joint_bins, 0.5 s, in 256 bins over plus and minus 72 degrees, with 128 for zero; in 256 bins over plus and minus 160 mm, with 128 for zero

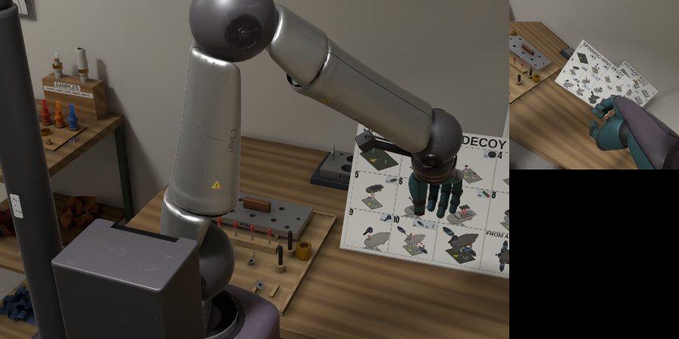R joints 72 11 20 115 42 39 -83, 378 -267 306, 0 0 -100, 100 0 0, 21, tips 19 56 114, 21 93 126, 4 91 125, -15 72 123, -33 74 112. Torso joints 814. Base. Camera -608 -364 943, 81 33 -49, 37 -93 -1

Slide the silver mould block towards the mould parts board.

128 128 128 128 128 128 128 0 132 143 112 128 126 127 128 128 128 130 113 122 133 115 125 128 128 128 128
